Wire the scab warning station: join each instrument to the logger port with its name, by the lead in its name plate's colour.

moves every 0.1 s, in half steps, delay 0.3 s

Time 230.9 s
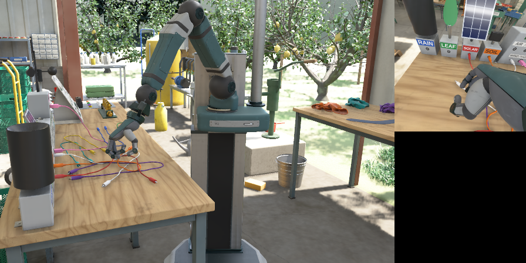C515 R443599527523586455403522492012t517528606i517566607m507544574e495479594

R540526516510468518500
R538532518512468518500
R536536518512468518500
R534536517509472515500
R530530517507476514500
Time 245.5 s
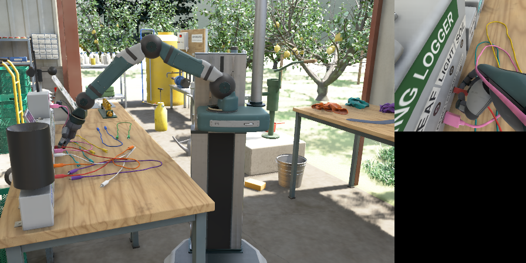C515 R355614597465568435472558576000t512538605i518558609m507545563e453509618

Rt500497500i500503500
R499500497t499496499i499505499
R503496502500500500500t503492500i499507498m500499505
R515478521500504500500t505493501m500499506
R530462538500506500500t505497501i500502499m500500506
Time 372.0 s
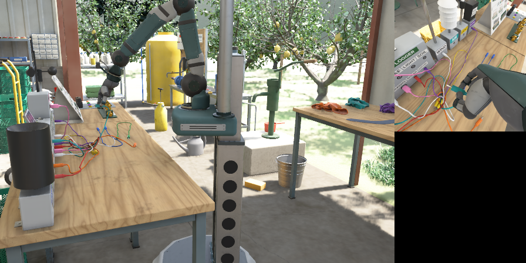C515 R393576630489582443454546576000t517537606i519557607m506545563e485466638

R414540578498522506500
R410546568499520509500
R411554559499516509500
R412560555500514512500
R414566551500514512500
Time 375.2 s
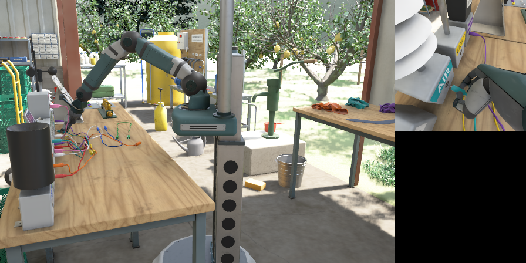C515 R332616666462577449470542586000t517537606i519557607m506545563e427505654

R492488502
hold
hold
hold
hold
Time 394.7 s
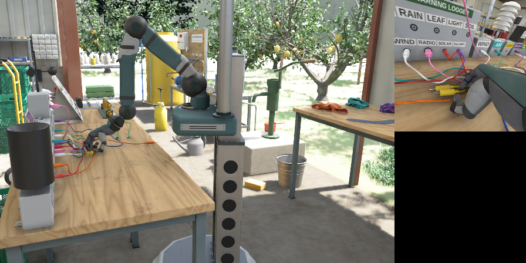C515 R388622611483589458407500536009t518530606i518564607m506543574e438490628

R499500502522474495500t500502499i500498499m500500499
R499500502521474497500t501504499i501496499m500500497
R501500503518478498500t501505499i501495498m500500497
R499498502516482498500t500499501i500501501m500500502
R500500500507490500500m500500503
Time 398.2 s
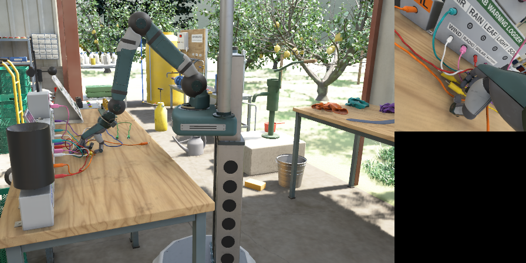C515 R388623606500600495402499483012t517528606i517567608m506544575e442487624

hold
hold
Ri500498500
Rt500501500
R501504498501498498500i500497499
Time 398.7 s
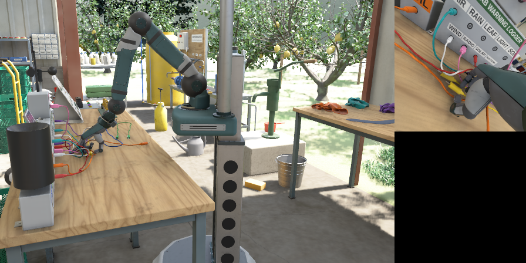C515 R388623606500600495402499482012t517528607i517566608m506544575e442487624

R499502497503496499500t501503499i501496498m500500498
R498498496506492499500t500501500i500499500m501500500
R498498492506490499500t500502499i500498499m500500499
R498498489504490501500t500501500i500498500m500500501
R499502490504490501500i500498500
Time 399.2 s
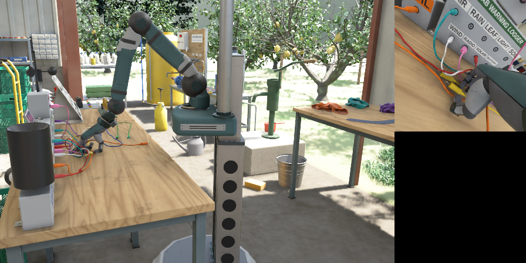C515 R387623606500600496402500481009t517530606i518564607m506544573e442487624

R500504493503492502500
R499506497t500501500i500499500
R501506498502498501500
R501506498i500499500
Rt501503499i501497500m500500498
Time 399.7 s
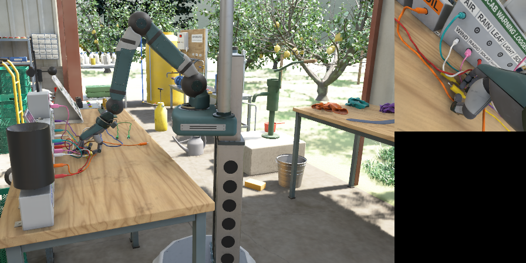C515 R387623604500600500403500474007t517531606i518562607m506543574e442487623

Rt500501500i500499501m500500501
Rt500504500i500496501m500500501
Rt500503501
Ri500496501
Rt500498500i500499500
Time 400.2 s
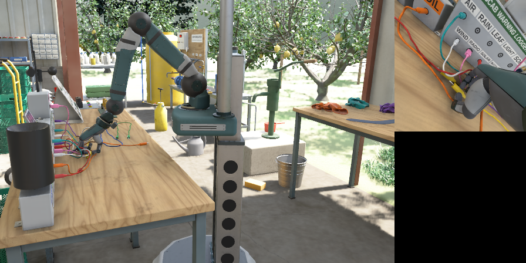C515 R387623604499600500404499473004t518533606i518561607m506543574e442487623

Rt500501499i500497499m500500499
Rt501503498i501495498m500500497
Rt501505498
R502506501501500498500m500500497
R504506501495508497500m500500497
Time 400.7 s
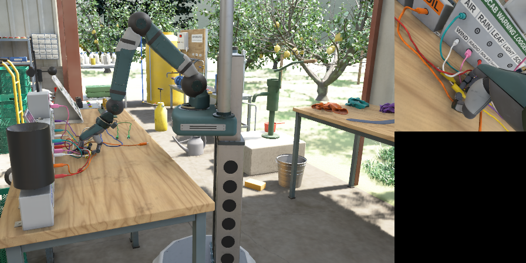C515 R387623604499600500404499473002t518535606i518560607m506543574e442487623

R506504502486520496500m500500497
R508504503480528494500m500500497
R508504503477532495500i501495498m500500497
R508504503476532496500m500500497
R507504504477532499500
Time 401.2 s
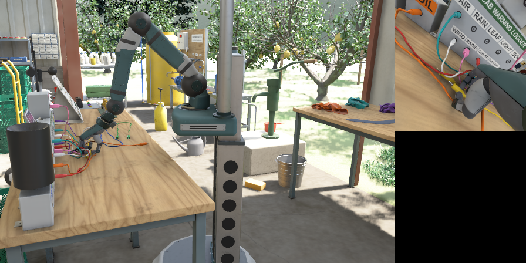C515 R387623604500600494402499482000t518536606i518559607m506543569e442487623

R507504504476530501500m500500497
R508504503475532503500
R508504503473530501500
R508504503472530503500m500501499
R508504503472528506500
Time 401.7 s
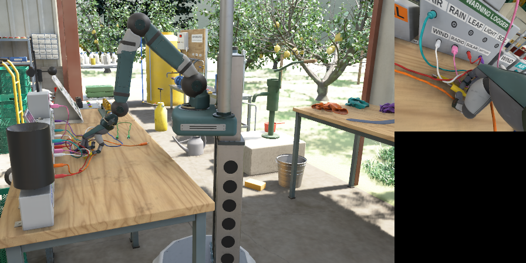C515 R388623603497596473400499509000t518536606i519559607m506543564e441488624

R509504501471528508500
R511504502470526509500
R509504501469524511500
R509504501470522514500
R509504501470520514500
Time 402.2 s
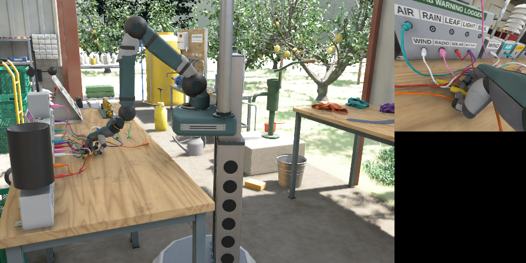C515 R390623603483587453406500533001t518536606i519559607m506544563e438491623

R506504502479514510500
hold
hold
R502502501
hold
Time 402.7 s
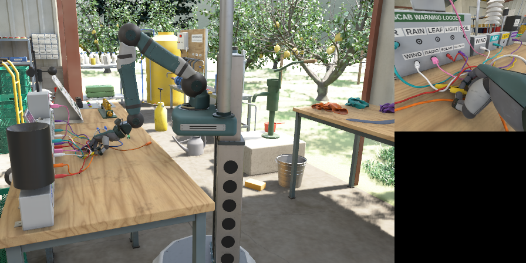C515 R390623602467573440412500547001t518536606i519559607m506544563e432498622

hold
hold
R508500503t501511494i502488494m500500501
R515496507t502521487i504480487m500500502
R521494509t504528479i506474479m500500501
R521492509497502501500
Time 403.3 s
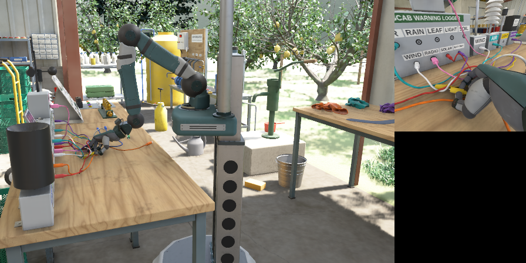C515 R391623602467572439412500548001t518536606i519559607m506544563e431499622

R516494508t504528478i507473478m500501499
R510492507t504528477
R497478501501500503500i507472477
R481456497499500504500
R466432494t503526480i506474480m500500498
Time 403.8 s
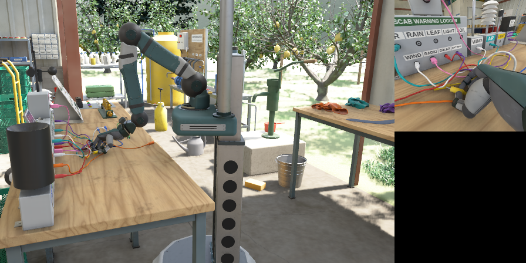C515 R395621604466572439413500549000t518537606i518559608m506545564e432498622

R462414497499502497500t503523483i506476483m500501497
R472404506503504485500t502519487i505480487
R491402518506506473500t502516490i504483489
R514404530508506465500
R530408538507508464500t502519487i504480487m500499501
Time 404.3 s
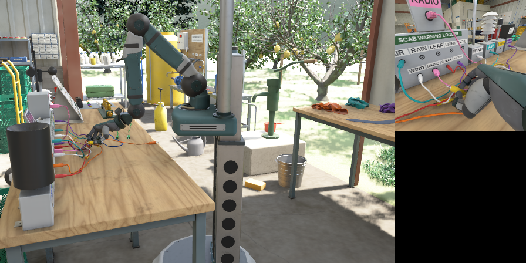C515 R389609603465571439413499549000t518537606i518559609m506546562e443486625

R538412551505512467500t502522484i505478484
R536422566503518473500t503525482i506476482
R517444585499526483500t503527479i506474479m500500501
R495466599497532493500t504529476i507472476
R475488608498534503500
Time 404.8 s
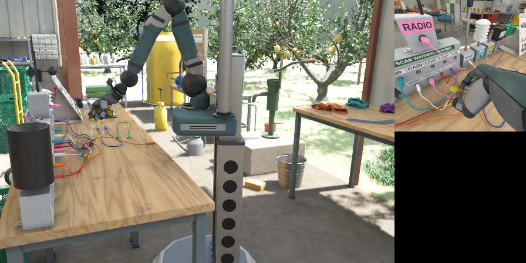C515 R393585611481581445419519555000t518537607i518558609m506545561e479467635

R464498610497534508500
R460502613498534511500
R457502613499532509500
R457502613497530508500
R455504614498530506500
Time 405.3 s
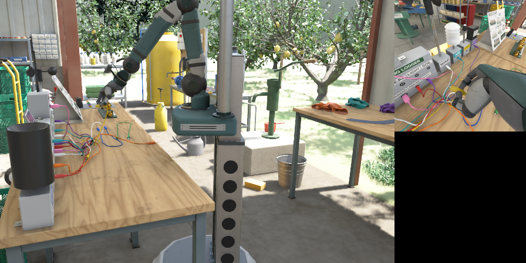C515 R392576634471581448437524574000t518537607i518559609m506545562e489465639

R448510609498526503500
R438514603499522502500
R427522593498518499500
R421528585497514498500
R416536574497512498500
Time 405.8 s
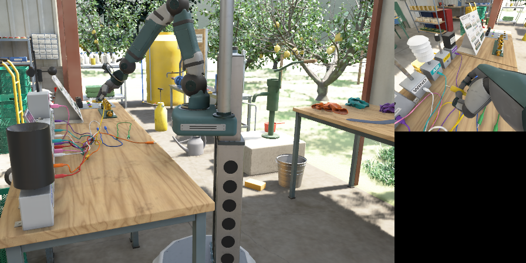C515 R379576661454577456456523587000t518538607i518559609m506545562e478467644

R413542565495510497500
R412550558496508495500
R414556551496506495500
R416564548496504495500
R420570546496504495500
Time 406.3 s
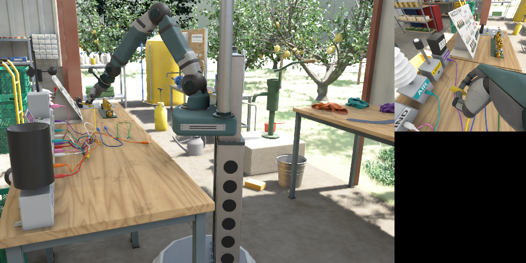C515 R359583680451577459468527591000t518538607i518559609m506545562e457477653

R427576543496504495500
R433578540496504495500
R440572526498502496500
R447562511497500498500
R457546496498498499500
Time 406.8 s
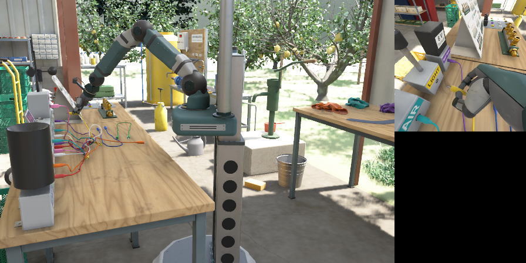C515 R338600692454578458473533591000t518538607i518559609m506545562e436495662

R468532491
R481516492502498501500
R492506497
hold
hold
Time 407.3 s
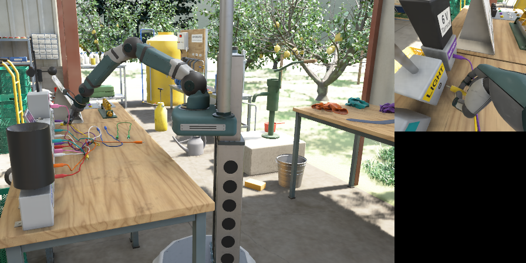C515 R325614694456579456474535590000t518538607i518559609m506545562e426512665

hold
R500500500500500500500
hold
hold
R497500498503496499500
R494500498504492498500
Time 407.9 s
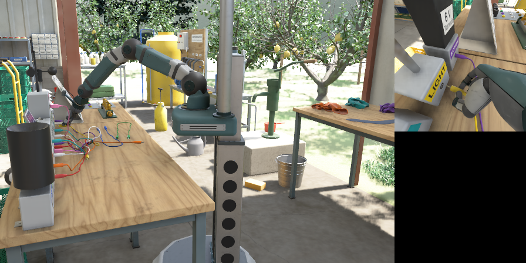C515 R324615693456579456473535590000t518538607i518559609m506545562e425514665

R494500498507488497500
R494500498507490497500
R495500497504494498500
R493500496
R491498496500498500500
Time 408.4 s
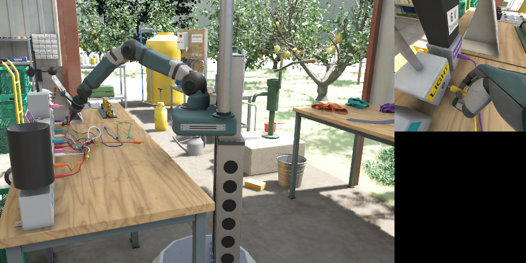C515 R323615693460581457469532589000t518538607i518559609m506545562e425514665

R491498496
R492498497
R491496499
hold
hold
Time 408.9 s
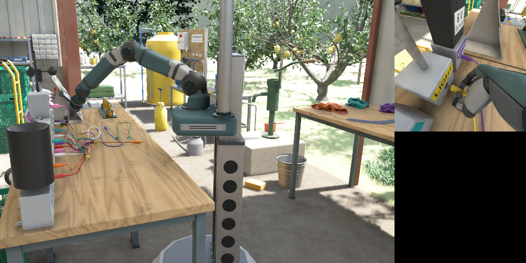C515 R322615692461581456467532589000t518538607i518559609m506545562e424516665

R497498501
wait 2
R493496500
R491496499
R487494498
R485496497500498500500
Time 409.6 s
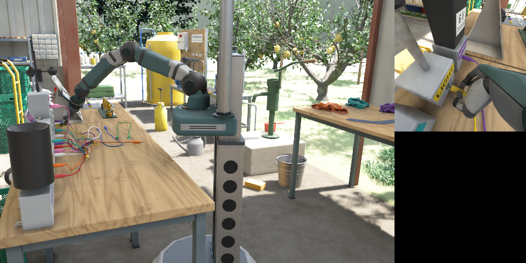C515 R321614692462581456467532589000t518538607i518559609m506545562e424516665

R488496497
R486496496
R484496495
R482496495
R480496494501498503500
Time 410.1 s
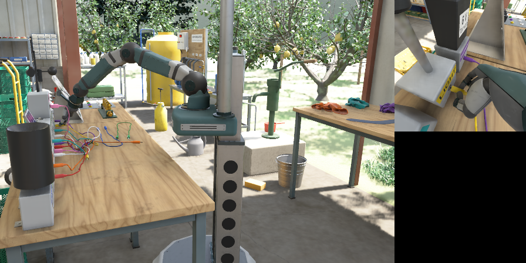C515 R320614692462581456466532588000t516538606i518559609m506545562e423518665

R480498494
R485498497
hold
hold
R492500497500500500500t505522484i505476483
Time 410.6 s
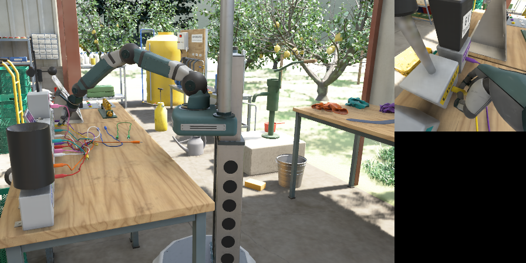C515 R318614691462581456466532588000t515538606i518559609m506545562e422519664

R498500499t502508495i502491495
Rt500499500i500501500
Rt500497500i500503500
R498498499t500495500i499505500
R503496502t501491501i499507499m500499505
R511478512500502500500i499504499m500499506
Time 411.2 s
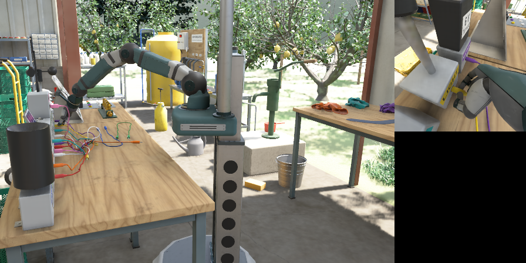C515 R318614691462581456466532588001t515537606i518560609m506545562e423518664

R520458520500504500500t502496500i500501499m500500506
R537436524500504500500m500500506
R555422519503502499500t501501500m500499505
R569416504504498498500t500501500m500499504
R575420487506494499500t500499500m500500502
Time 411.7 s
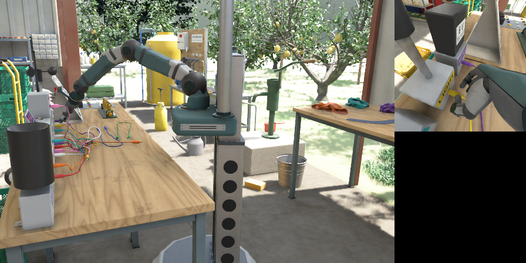C515 R321608694461581457467532589012t517528607i517566608m506545569e424515665

R568436454508484498500t500499500m500500502
R557452423511472498500m500500501
R547468402514466497500
R542478396516462498500
R537486395516462498500
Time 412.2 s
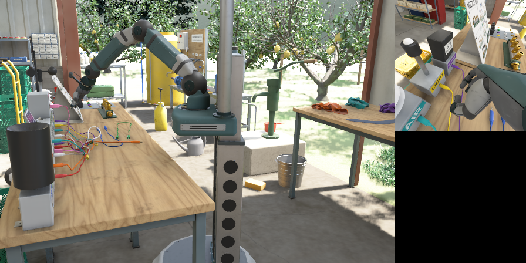C515 R338590690464584458462527588011t517528606i517565608m506544574e438493662

R534490396516462498500
R533494398514462500500
R537496400514462500500
R542498403514464500500
R545498405514464500500
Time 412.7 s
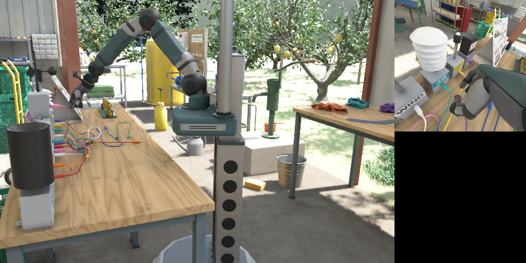C515 R349585665478589461435516574011t517528607i517565608m506544574e448481651

R547498409516462501500
R551498411515462503500
R555500416515464503500
R558500418515464503500
R562502423515464503500
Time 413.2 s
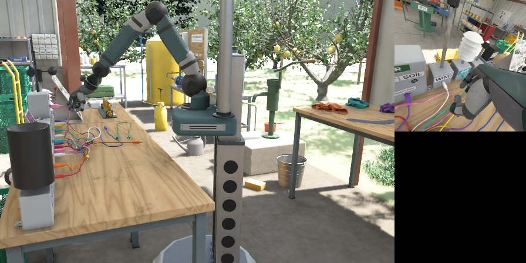C515 R360585643489594469414506551011t517528607i517565608m506544574e457475643

R564502427514464504500
R566504431514464504500
R567506434514464504500
R567510437515464503500
R567516441517464504500
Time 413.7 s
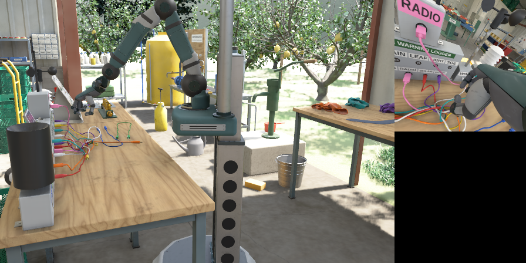C515 R376585625493598479402498521011t517528607i517565608m506544574e467471637

R566526445516464505500
R561538447515464503500
R547562450513468499500
R532582454512472496500
R516588465509480494500
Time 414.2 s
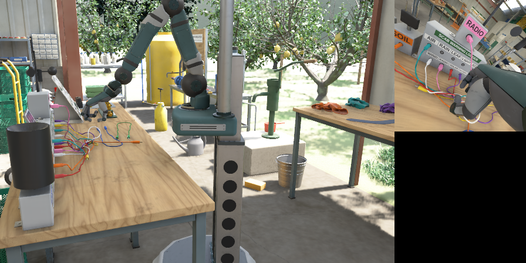C515 R393590611494599491401493489011t517528607i517565608m506544574e474468634

R506580476506488494500
R503566485503494495500
R503550488502496497500
R503528492
hold
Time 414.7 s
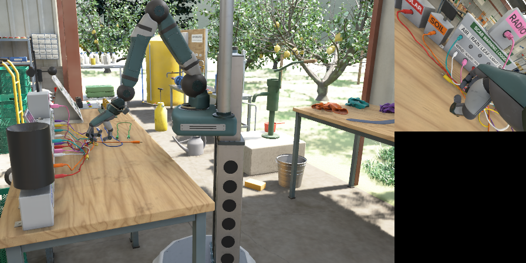C515 R399609603499600499405499470011t517528607i517565608m506544574e459475626

R500500500500500500500
hold
hold
hold
hold
R503506485500496500500
